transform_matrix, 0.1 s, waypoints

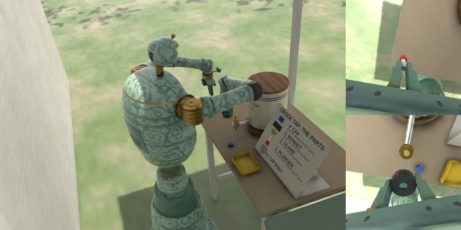R 409 -44 179, 0 -1 -100, 9 -100 0, 49. L 503 212 173, 9 -3 -100, -31 -95 0, 11. Base. Camera -660 -1300 1341, 41 72 -56, 82 -56 -13
right matrix: 0.996 0.092 -0.005 0.409 0.092 -0.996 -0.005 -0.044 -0.005 0.005 -1.000 0.179; gripper: 0.049
left matrix: 0.947 -0.309 0.089 0.503 -0.307 -0.951 -0.031 0.212 0.094 0.002 -0.996 0.173; gripper: 0.011
base: 0.000 0.000 0.000

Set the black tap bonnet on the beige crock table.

right matrix: 0.986 -0.169 -0.006 0.381 -0.169 -0.986 -0.004 -0.034 -0.006 0.005 -1.000 0.149; gripper: 0.037
left matrix: 0.947 -0.309 0.089 0.503 -0.307 -0.951 -0.031 0.213 0.094 0.002 -0.996 0.174; gripper: 0.000
base: 0.000 0.000 -0.001
